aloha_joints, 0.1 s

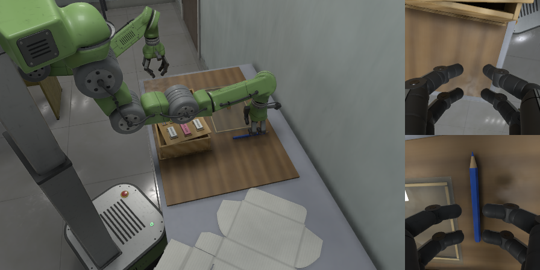R joints 21 15 53 27 149 115 -115, 581 -361 60, 6 10 -99, -55 -83 -12, 23, tips 18 -19 131, 18 19 130, -18 19 131, -18 -19 131. L joints -10 -21 79 55 119 150 107, 473 125 136, 0 0 -100, -93 37 0, 24, tips 19 20 147, 18 -20 147, -18 -20 147, -18 20 147. Torso joints 730. Base. Camera -159 -833 964, 46 48 -74, 72 -69 0
[-0.180, -0.360, 1.373, 0.966, 2.071, 2.610, 1.873, 0.19, 0.019, 0.020, 0.147, 0.018, -0.020, 0.147, -0.018, -0.020, 0.147, -0.018, 0.020, 0.147, 0.370, 0.257, 0.920, 0.477, 2.594, 2.003, -2.012, 0.18, 0.018, -0.019, 0.131, 0.018, 0.019, 0.130, -0.018, 0.019, 0.131, -0.018, -0.019, 0.131, 0.730, 0.000, 0.000, 0.000]

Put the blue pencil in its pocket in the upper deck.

[-0.180, -0.361, 1.374, 0.965, 2.070, 2.611, 1.872, 0.19, 0.019, 0.020, 0.147, 0.018, -0.020, 0.147, -0.018, -0.020, 0.147, -0.018, 0.019, 0.147, 0.374, 0.272, 0.875, 0.475, 2.623, 1.953, -2.029, 0.18, 0.018, -0.019, 0.131, 0.018, 0.020, 0.130, -0.018, 0.019, 0.131, -0.018, -0.019, 0.131, 0.730, 0.000, 0.000, 0.000]
